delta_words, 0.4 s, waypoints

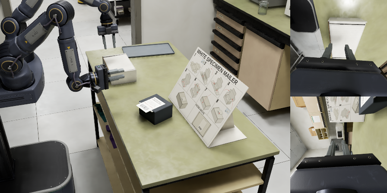R -115 738 1380, 92 0 39, 0 100 1, 21. L -205 761 1750, 8 98 -17, 97 -4 25, 41. Base. Camera 1740, 0 53 85, 100 0 0

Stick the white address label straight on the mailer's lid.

R right 3 away 6 tipnear 1 L right 2 down 2 away 5 tipaway 0 B493492495
